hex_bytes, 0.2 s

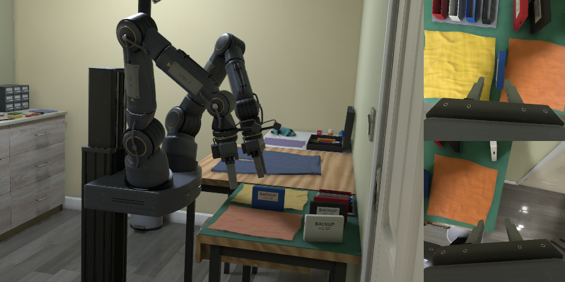R 75 345 1395, 20 98 1, 3 0 -100, 46. L 188 383 1701, 28 96 -6, -24 1 -97, 46. Base. Camera 1305, 1 16 99, 100 -5 0

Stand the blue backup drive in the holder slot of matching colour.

7BE8AA8418018157DF9457F98AB8547EC8287FE949800800800
